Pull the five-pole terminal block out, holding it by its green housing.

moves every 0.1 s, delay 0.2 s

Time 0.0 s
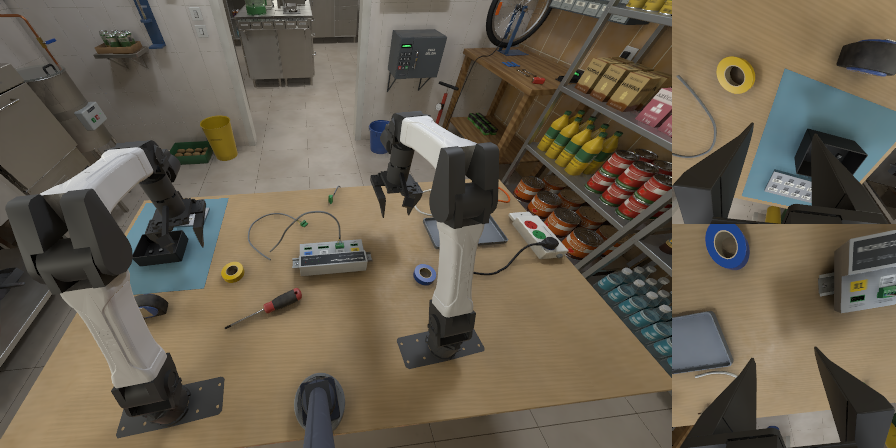C548 R546635380499600498402498478075 L402637351502600500402501480075

hold
R494504499499504499500
R483510497499509498494
R467512496499514498500
R450511496500515498491
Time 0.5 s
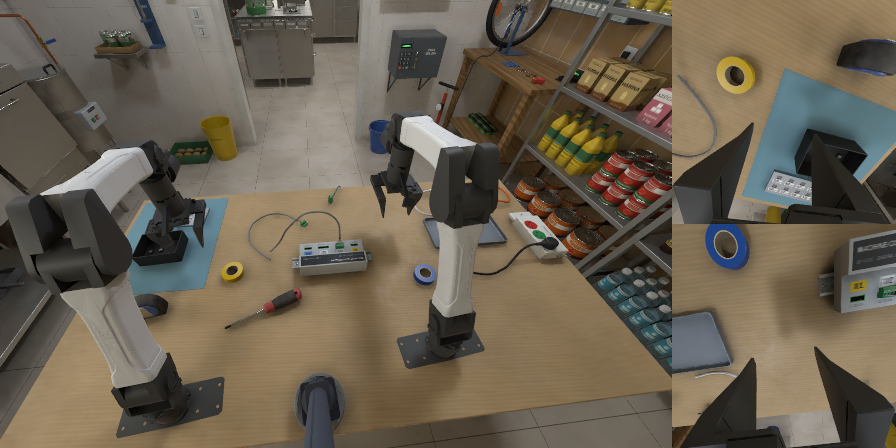C548 R546635380499600498402498479075 L402637351502600500402501480075

R435511491499514497500
R427512484496512497500
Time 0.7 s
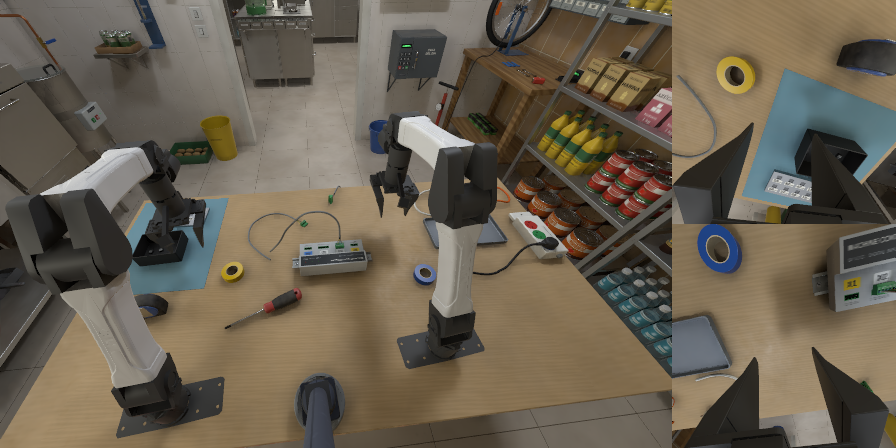C548 R540635379499600498401498485064 L402637351502600500402501480075

R423514483495510498500
R422515485495508500496
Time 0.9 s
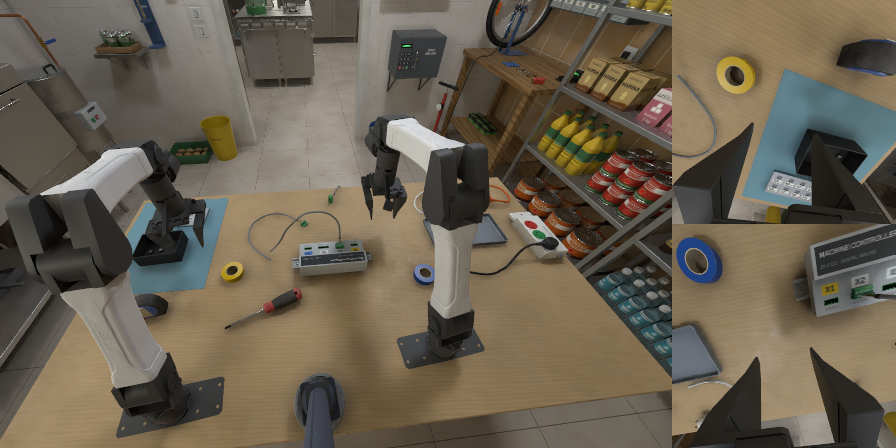C548 R533636377499600497401499487064 L402637351502600500402501480075

R429520486495506500500
R438526485495504501500
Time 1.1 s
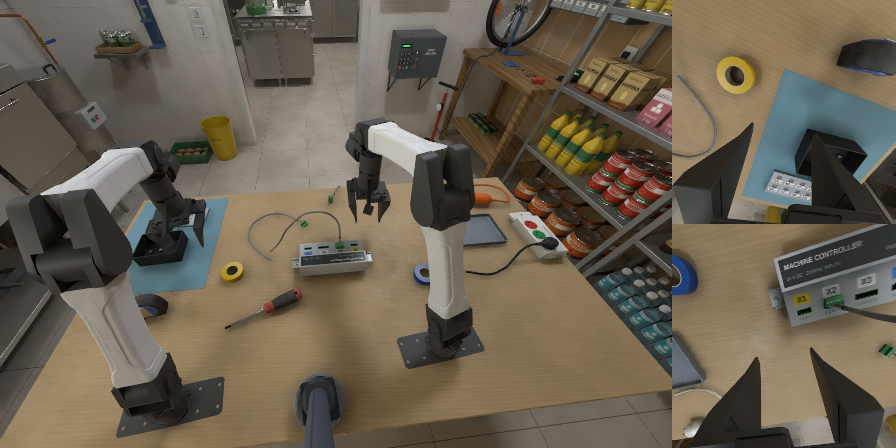C548 R519638375500600496401499489060 L402637351502600500402501480075

R454524480495502501500
R473514475
